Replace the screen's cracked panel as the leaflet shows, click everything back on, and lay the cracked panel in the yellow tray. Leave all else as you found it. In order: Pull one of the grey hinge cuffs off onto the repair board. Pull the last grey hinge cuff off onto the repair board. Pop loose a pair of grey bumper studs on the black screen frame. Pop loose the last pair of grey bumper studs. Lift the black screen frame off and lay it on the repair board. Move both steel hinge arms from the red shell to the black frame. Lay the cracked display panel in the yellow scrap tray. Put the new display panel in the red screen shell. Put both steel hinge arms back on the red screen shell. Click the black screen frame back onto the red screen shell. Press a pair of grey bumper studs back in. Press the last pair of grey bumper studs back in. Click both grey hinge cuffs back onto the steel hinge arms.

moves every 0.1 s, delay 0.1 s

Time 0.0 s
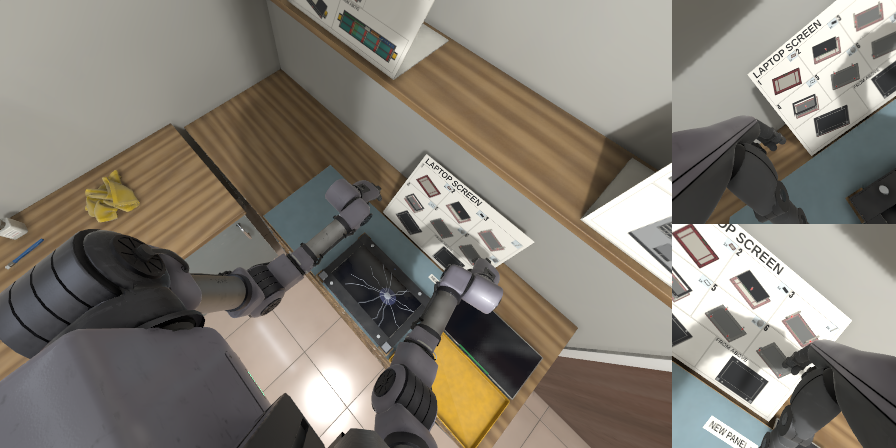C568 R606709289500600500575500566096t515488623i526605624m505606625r484606622l460602603e531638220 L527704347500600500425500434096t515512623i526395624m505394625r484394622l460398603e457650270 E548569

hold
Lm500502500
Lm500519499r501511501l500502501
Lm500544485r504542494l505524507
Lm500554462r505563467l511553495
Li500501500m500540457r503549448l512559467
Lm500517470r501521458l507537454
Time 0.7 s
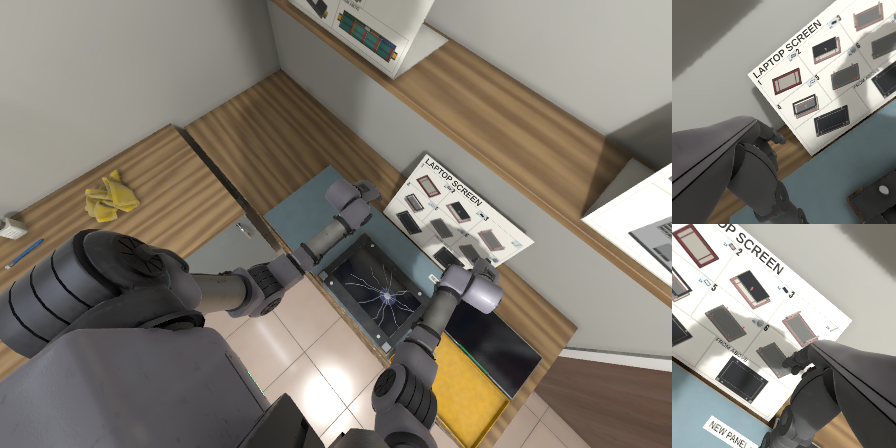C568 R606709289500600500575500566096t515488623i526605624m505606625r484606622l460602603e531638220 L527704347500600500425500434076t515512623i526395624m505448598r489451601l469441605e457650270 E548569

Lm500504488r500503480l501509467
Li500499500m500501494r500501493l499498486
Lm500500495r500500495l500499494
Rm500498500
Rm500481499r501490501l500498501
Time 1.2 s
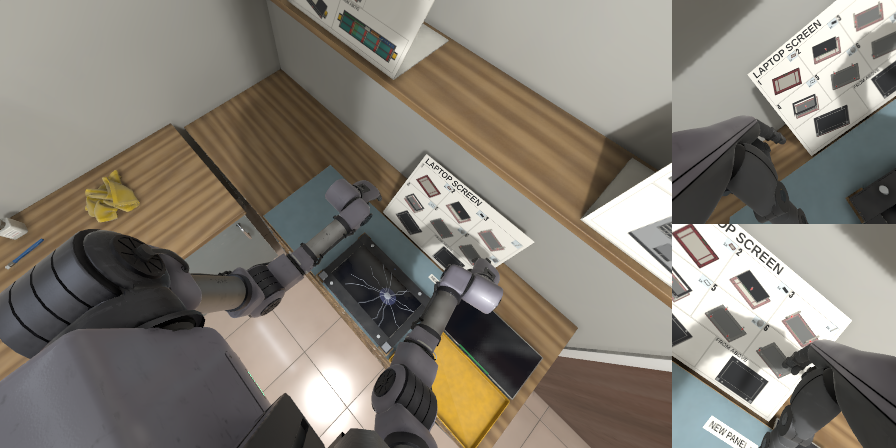C568 R606709289500600500575500566096t515488623i526605624m505606625r484606622l460602603e531638220 L527704347500600500425500434072t515512623i526395624m505457575r489461567l473462561e457650270 E548569

Rm500456485r504458494l505476507
Rm500445462r505437467l511447495
Ri500499500m500460457r503450447l512441467
Rm500484470r501479458l507463454
Rm500496488r500498478l501491467
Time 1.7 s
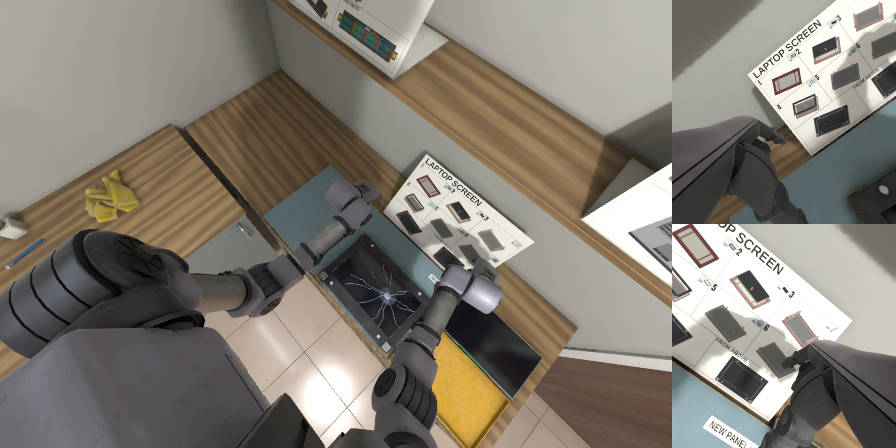C568 R606709289500600500575500566072t515488623i526604625m505545585r489540579l473539585e531638220 L527704347500600500425500434072t515512623i526395625m505457574r489460566l473463560e457650270 E548569

Ri500501500m500499494r500500492l499502486
Ri500499501m500500495r500500496l500501494 Li500501500
R504500493500499500500t500503501i499492501 L499500499t500497501i500504501
R509499482501496500500t500507501i499488501 L498500497500501500500t500493501i499507501
R513499469501492501500t500510501i499488500 L496500492500503499500t500490501i499509501
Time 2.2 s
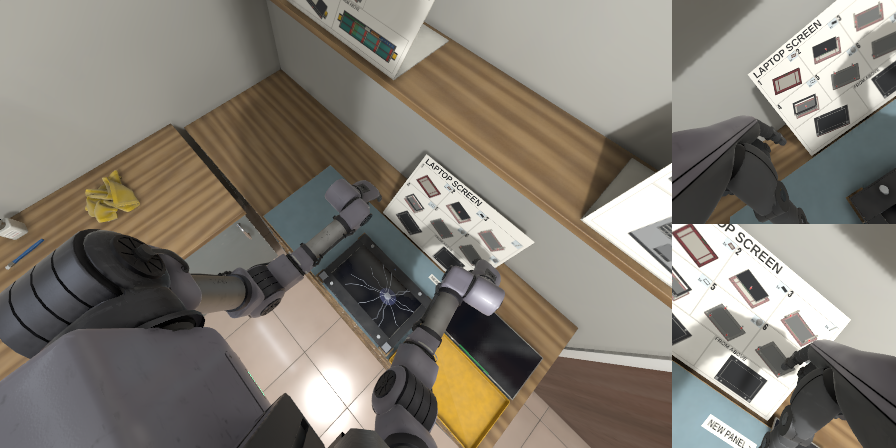C568 R607709287500600500574500567067t515489624i525599626m505544574r489540566l473538560e531639219 L527704347500600500425500434069t515511624i526398625m505457574r489460566l473463560e457650270 E548569

R514499459502489501500t500511500i499490495 L493499488499505499500t500489500i499510500
R506498460503486501500t500510498i499490491 L491498485499507499500t500490498i499510497
R495497467503484501500t500510493i499491487 L490499483499508499500t500490493i499510493
R483496476503483501500t500510489i499491489 L489499481499509499500t500490489i499509489
R476496481503482501500t500510486i499491493 L488498480499509499500t500490486i499509487
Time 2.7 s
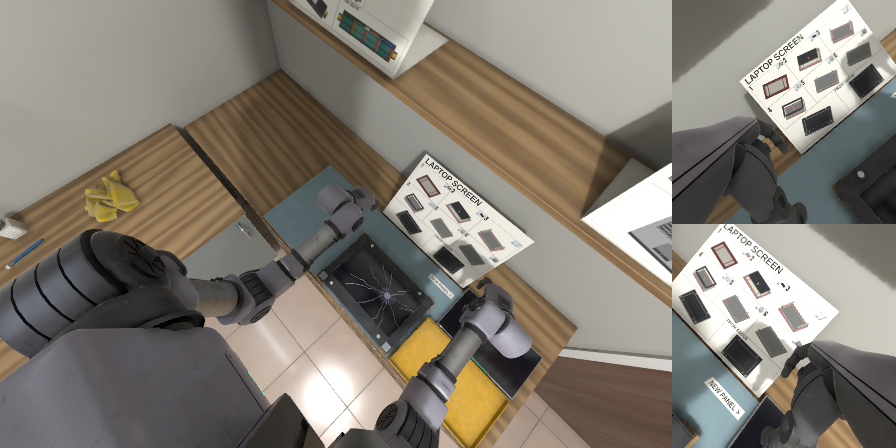C568 R609707269498600504556498583040t515507620i524580614m505544574r489540566l473537560e532646203 L523703340502600499418501442041t515493620i524416621m505457574r489460566l473463560e452651266 E548569

R470496483503483502500t500510491i500496498 L486498478499510498500t500490491i499509491
R467496483503483502500t500510495i500497499 L485498477499511498500t500490495i499509496
R462496480503483502500t500504499i500497500 L483498473499512498500t501493499i500506498m500500499r500499499l500500499
R459495476502483502500t500503500 L482497470499513498500t500498500i500501500m500500501r500499500
R459495472502485502500t500502499i500498499r500500499l500500499 L480497467498515497500t500499499i500503499m500500501
